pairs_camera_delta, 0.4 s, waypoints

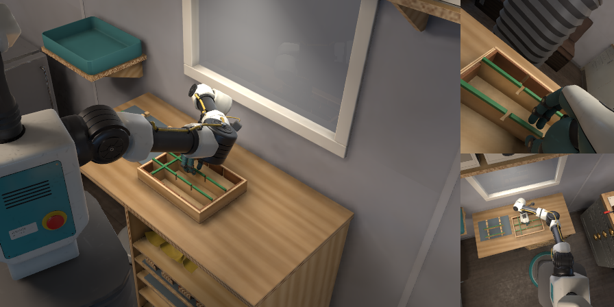R -112 48 1651, -7 81 59, -69 39 -62, 16, tips 15 31 124, 23 62 125, 6 62 125, -10 41 64, -22 40 58. Base. Camera 1974, 3 -79 -62

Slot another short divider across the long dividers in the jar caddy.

position x=-31 y=-51 z=-20 rotation rx=-0.3 ry=+7.5 rz=+5.8 grip=+1 thumb thumb_x=+0 thumb_y=+0 thumb_z=+0 index index_x=+0 index_y=+0 index_z=+0 middle middle_x=+0 middle_y=+0 middle_z=+0 ring ring_x=+0 ring_y=-1 ring_z=+2 little little_x=+0 little_y=+0 little_z=+0 | base forward=+0 left=+0 turn_left=+0.0
